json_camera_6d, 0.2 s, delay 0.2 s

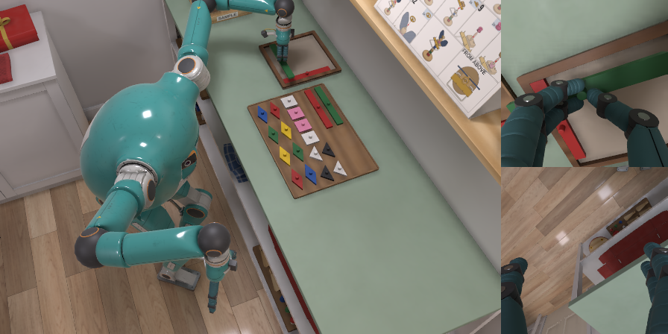R -75 289 1254, 1 57 82, 26 -80 54, 126, tips 0 -75 146, 12 74 147, -12 74 147. L 126 -442 1960, 1 57 82, 3 -82 57, 2, tips 0 11 145, 12 -8 147, -12 -8 146. Base. Camera 1443, -1 -57 -82
{"right": {"position": [-0.075, 0.289, 1.254], "rotation": [-0.964, -0.210, 0.161, 0.264, -0.797, 0.544], "gripper": 0.126, "thumb": [0.000, -0.075, 0.146], "index": [0.012, 0.074, 0.147], "middle": [-0.012, 0.074, 0.147]}, "left": {"position": [0.126, -0.442, 1.960], "rotation": [-0.999, -0.017, 0.028, 0.029, -0.819, 0.573], "gripper": 0.002, "thumb": [0.000, 0.011, 0.145], "index": [0.012, -0.008, 0.147], "middle": [-0.012, -0.008, 0.146]}, "base": [0.000, 0.000, 0.000]}

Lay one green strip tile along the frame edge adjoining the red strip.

{"right": {"position": [-0.075, 0.290, 1.254], "rotation": [-0.964, -0.210, 0.161, 0.264, -0.796, 0.544], "gripper": 0.126, "thumb": [0.000, -0.075, 0.146], "index": [0.012, 0.074, 0.147], "middle": [-0.012, 0.074, 0.147]}, "left": {"position": [0.106, -0.467, 1.991], "rotation": [-1.000, -0.018, 0.025, 0.029, -0.822, 0.569], "gripper": 0.000, "thumb": [0.000, 0.009, 0.145], "index": [0.012, -0.007, 0.146], "middle": [-0.012, -0.007, 0.146]}, "base": [0.000, 0.000, 0.000]}
